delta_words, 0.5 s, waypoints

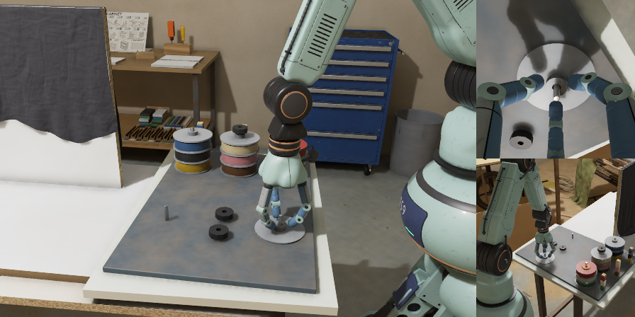R 94 461 740, 1 100 0, 20 0 -98, 33, tips 0 -24 147, 21 12 146, -21 13 146. Base. Camera 554, 1 41 91, 100 -2 0

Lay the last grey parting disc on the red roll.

R down 9 tipaway 0 close 24t500508498i494496498m506496498 B500500500
